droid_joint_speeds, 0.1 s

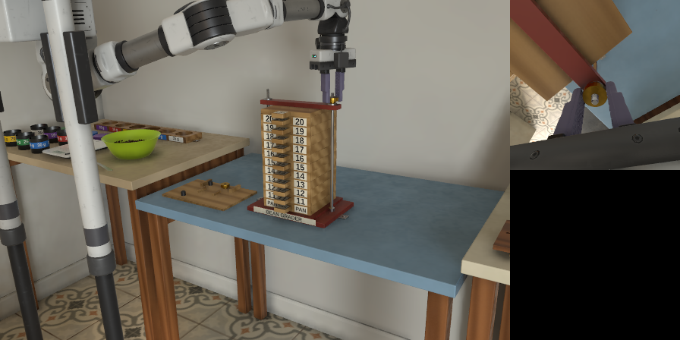R joints 81 108 -95 67 109 -93 106, 661 -460 326, -1 0 -100, 86 -51 -1, 29. Torso joints 670. Base. Camera -507 -945 535, 81 50 -30, 52 -85 -4

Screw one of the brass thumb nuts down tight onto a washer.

[-0.03, 0.10, -0.19, -0.04, 0.19, 0.09, 2.01, 1.00, 0.006, 0.000, 0.000, 0.00]
